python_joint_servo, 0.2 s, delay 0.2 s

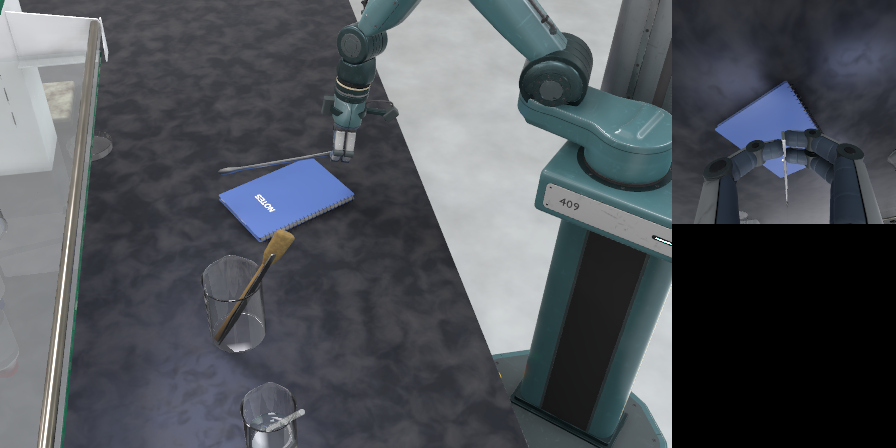R joints 95 -20 36 111 19 26 -132, 174 -468 943, 18 -10 -98, 75 65 7, 0, tips 0 -6 107, 10 6 108, -10 6 109. Torso joints 749. Camera 1135 213 1818, -61 -44 -66, -58 82 0
arm.servo_j([1.653, -0.356, 0.628, 1.938, 0.335, 0.453, -2.299])
arm.gripper.move(0.000)
arm.move_thumb(0.000, -0.006, 0.107)
arm.move_index(0.010, 0.006, 0.108)
arm.move_middle(-0.010, 0.006, 0.109)
torso.move(0.749)

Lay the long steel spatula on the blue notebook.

arm.servo_j([1.732, -0.429, 0.844, 1.900, 0.452, 0.235, -2.517])
arm.move_thumb(0.000, -0.001, 0.104)
arm.move_index(0.010, 0.000, 0.105)
arm.move_middle(-0.010, 0.000, 0.104)
